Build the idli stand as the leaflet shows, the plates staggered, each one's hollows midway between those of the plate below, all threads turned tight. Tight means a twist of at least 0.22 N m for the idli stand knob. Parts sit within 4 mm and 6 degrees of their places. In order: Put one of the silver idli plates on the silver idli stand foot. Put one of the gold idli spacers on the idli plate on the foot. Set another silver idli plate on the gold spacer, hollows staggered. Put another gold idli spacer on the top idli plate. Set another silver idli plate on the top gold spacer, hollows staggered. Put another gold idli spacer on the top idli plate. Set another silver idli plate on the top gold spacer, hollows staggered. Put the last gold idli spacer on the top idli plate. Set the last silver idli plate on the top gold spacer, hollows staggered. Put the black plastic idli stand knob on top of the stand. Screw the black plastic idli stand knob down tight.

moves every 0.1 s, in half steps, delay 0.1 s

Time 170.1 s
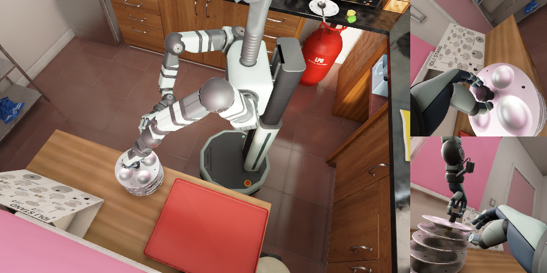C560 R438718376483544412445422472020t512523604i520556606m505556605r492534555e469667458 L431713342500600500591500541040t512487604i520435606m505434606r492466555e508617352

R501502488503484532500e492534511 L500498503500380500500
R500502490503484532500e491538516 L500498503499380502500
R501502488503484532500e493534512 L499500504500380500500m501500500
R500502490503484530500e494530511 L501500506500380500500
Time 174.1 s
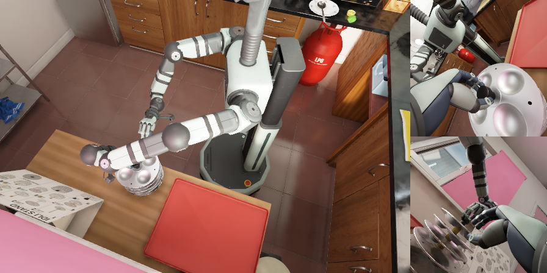C560 R437720372484542411493409458020t512523604i520556606m505556605r492534555e466680462 L431713342501600499424500435027t517482604i520441606m505441605r491464547e480655338

L502498507502382504500i499500500m500499500
L502498507502380504500t500505500i500496500m500496500
L502496507502382501500t499506500i500493499m500494500r500501504
L502496507500382500500t498505499i500494499
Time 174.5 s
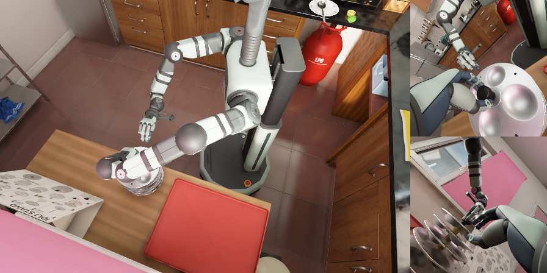C560 R437720371484542411493409458020t512523604i520556606m505556605r492534555e466680462 L430714342500600500510500400034t515485605i519439606m505438605r491464547e497637331

L502498507499382502500t498501500i500498500r500501504e571442505
L502498504499382502500r500501504
L503498502500382500500r500501504
R499502494e499514504 L502498501498382499500
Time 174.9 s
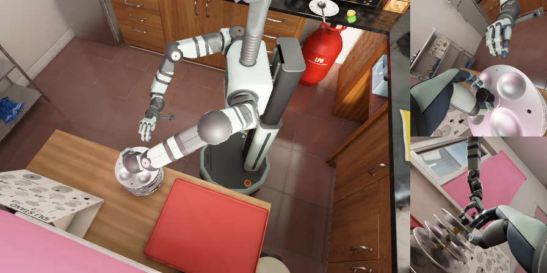C560 R437720372484542411493409458020t512523604i520556606m505556605r492534555e466680462 L431713343500600500584500446040t513488604i520435605m505435605r491465552e511625334

R496508482e500528507 L500498503497380500500t500499500r500501502
R495508476e502530501 L500498503497382500500
R495504476e503526492 L499498502497384500500m501500500
R498500476t500502501i500496500m500496500e504520491 L499498502497384500500
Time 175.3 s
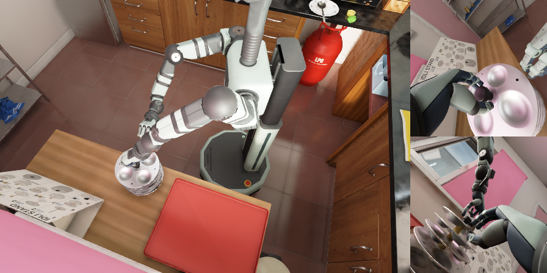C560 R436721367484542411493409458020t512523604i520556606m505556605r492534555e467686462 L431713342501600500595499531039t513487604i520435606m505435605r491466555e507617353

R499500477t500504501i500494500m500494500e506516489 L500498503499382502500
R501500486t500505500i500494500e504512491 L500498503499382502500
R500500493t500506500i500494500m500494500e504508495 L500498503500380500500
Rt500506500i500494500m500494500e502504497 L499498504500380500500
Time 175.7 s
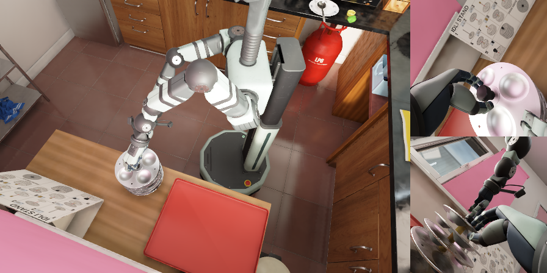C560 R435722363484542411492409458011t512527605i520550606m505550606r492534555e467688460 L431713342500600500538500593039t513487604i520435606m506435605r491466555e493622372

Rt500505500i500494500m500494500 L499498504500378500500
R503500502t500506499i500494499m500494499 L502500504500382500500
Rt501506498i499496498m500497498 L502502504501392498500
Rt502517493i498493496m499493495r500500498 L502502504501406498500
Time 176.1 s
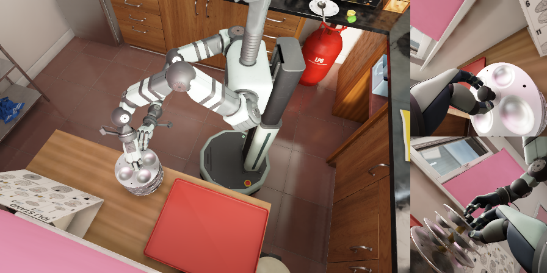C560 R435722363484542411492409458002t512530605i521545606m505545606r492534555e467688460 L431713342500600500451500587039t513487604i520435606m506435605r491466555e477639381

Rt503526488i496489495m499489493 L500500507500444500500
Rt504528485i496487494m499487492r500500497
Rt504527486m499486492 L506498502500498500500
Rr500500498
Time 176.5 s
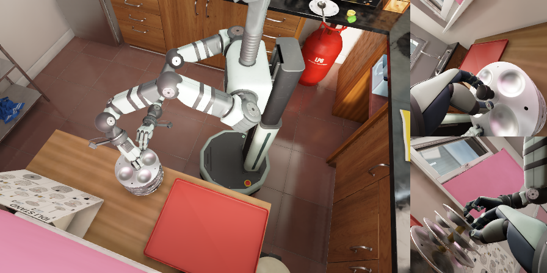C560 R435722363484542411492409459000t513533604i519545605m505546605r492534553e467688460 L430713343500600500425500566039t513487604i520435606m506435605r491466555e472647384

Rt504525487r500500498
Rr500500498 Lt500498500i500502500m500502500
L504498501t500495500i500505500m500505500
Rr500500498 L506496499i500505500
